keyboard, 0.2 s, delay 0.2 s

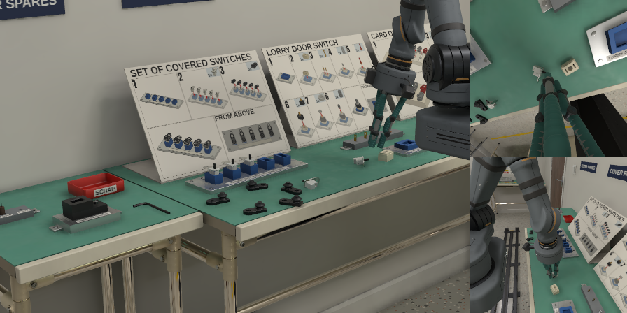R 351 542 1947, -24 97 1, 53 12 84, 16. Base. Camera 601, -1 28 96, 100 2 0

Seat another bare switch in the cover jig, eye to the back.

> a3 f14
